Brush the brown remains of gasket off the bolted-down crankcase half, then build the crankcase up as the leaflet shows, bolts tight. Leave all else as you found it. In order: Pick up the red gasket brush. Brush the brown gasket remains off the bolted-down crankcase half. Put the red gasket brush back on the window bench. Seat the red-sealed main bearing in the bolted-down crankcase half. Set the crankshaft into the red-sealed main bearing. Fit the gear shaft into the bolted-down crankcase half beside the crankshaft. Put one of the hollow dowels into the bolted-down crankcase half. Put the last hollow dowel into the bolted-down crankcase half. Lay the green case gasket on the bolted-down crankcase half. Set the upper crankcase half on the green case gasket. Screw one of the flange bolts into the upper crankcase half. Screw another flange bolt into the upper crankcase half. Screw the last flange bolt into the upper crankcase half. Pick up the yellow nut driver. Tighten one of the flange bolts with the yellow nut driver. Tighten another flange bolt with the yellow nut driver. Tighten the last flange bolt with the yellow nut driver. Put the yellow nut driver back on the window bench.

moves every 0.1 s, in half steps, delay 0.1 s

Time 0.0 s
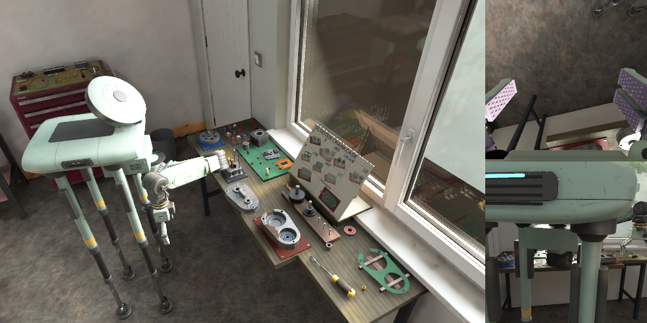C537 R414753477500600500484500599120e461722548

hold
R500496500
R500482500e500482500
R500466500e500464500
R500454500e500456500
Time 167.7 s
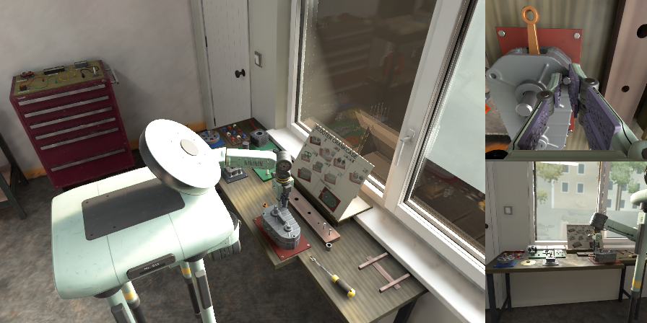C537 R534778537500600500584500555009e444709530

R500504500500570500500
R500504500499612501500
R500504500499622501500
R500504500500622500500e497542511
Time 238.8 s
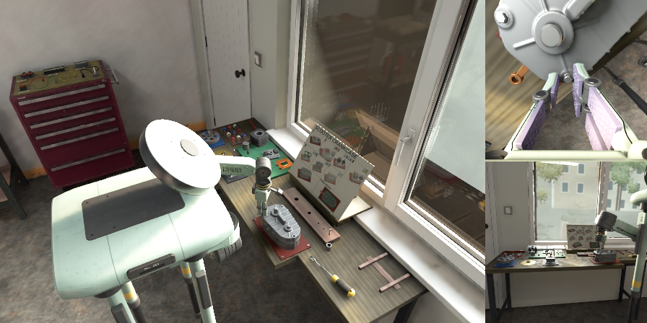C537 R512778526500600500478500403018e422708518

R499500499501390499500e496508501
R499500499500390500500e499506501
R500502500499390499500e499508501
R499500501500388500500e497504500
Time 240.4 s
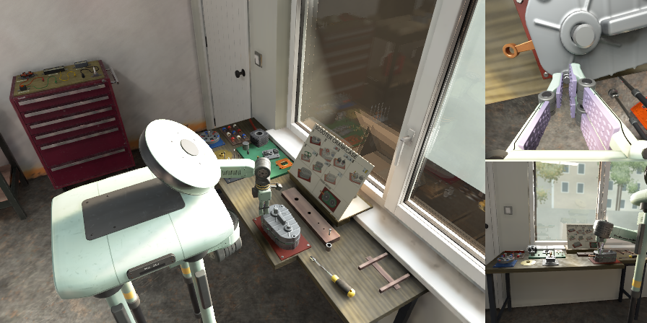C537 R511778526500600500510500401008e421720522

R501502501501610501500
R501502501501612501500
R501502501500612500500
R501502501500612500500
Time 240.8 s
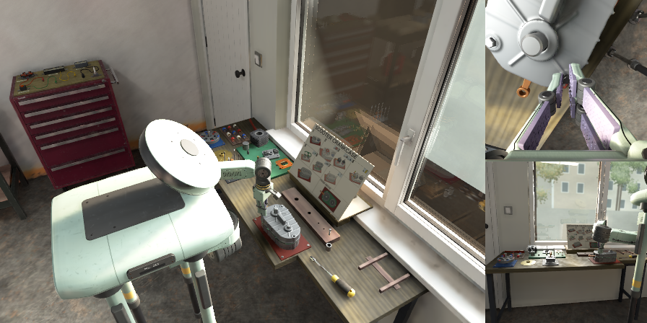C537 R512778526500600500433500426008e422727524

R501502501500614500500e503514503
R501502501500614500500
R501502501500612500500e497484497
R500502500500614500500e496480496
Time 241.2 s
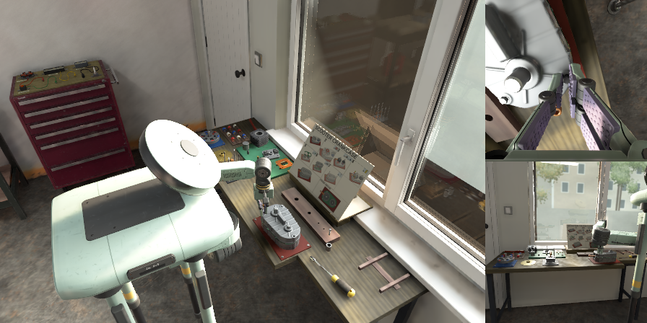C537 R512778526500600500400500501008e423731525

R500502500501614499500
R500502500500616500500
R500502500501612501500
R499502501500610500500
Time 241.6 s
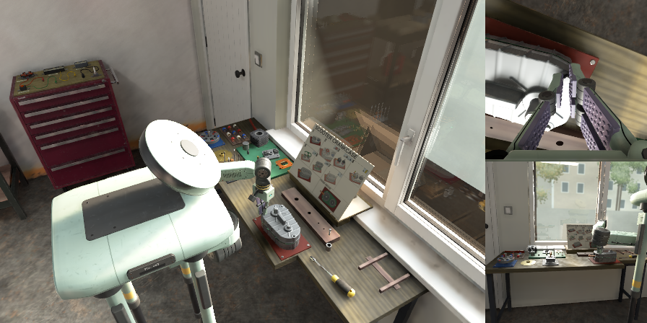C537 R512778526500600500436500576008e422731525

R499502501500606500500
R499502501501566499500
hold
hold
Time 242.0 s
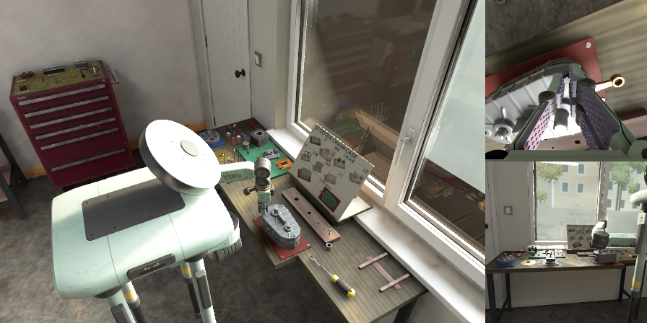C537 R511778526500600500492500600008e423736525

hold
R501500501500450500510
R501500501500400500500
R501500501500382500500
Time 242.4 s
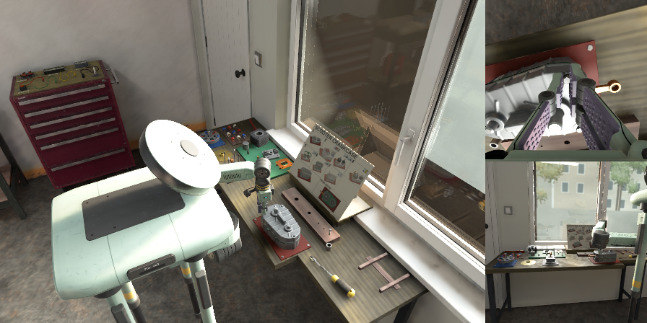C537 R512778526501600500468500595009e423736525

R501500501500378500500
R501500501500382500500
R501500501500382500500
R500500500500382500500
